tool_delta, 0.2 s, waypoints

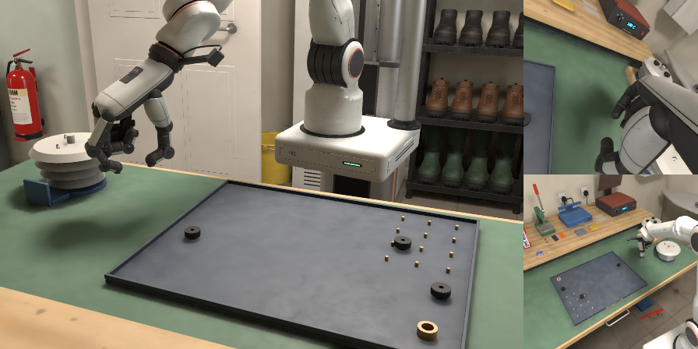R -227 348 912, -1 100 0, -84 -1 -55, 24, tips 24 34 154, 24 98 157, 9 62 106, -14 58 93, -30 55 84. Base. Camera 1263, 0 36 93, 100 0 0

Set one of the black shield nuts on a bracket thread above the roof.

R551486518500501500499t500500501i500500500m500500500r500500499l500500499
